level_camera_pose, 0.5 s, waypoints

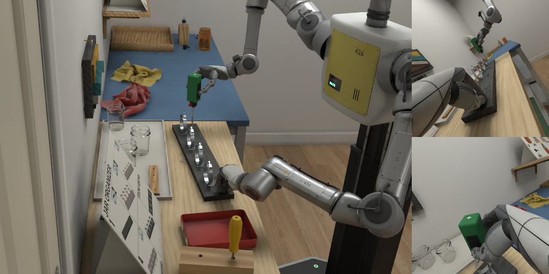R 1 764 1887, -58 58 -57, -76 -12 64, 37, tips 14 22 134, 24 75 135, 6 76 135, -12 73 131. L 122 935 1454, -23 88 41, 42 47 -78, 0, tips 19 -55 132, 24 -62 136, 6 -50 132, -11 -55 131. Camera 968, 3 46 89, 100 -6 0
R500691722442558443424488564037t500500500i500500500m500500500r500500500 L531734614477588541542547422000t500500500i500500500m500500500r500500500

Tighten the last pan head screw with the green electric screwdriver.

R499693722443559443424487563023t513532491i499482494m500491497r501497499 L531735613478589541543546422000t502479489i497520492m500504499
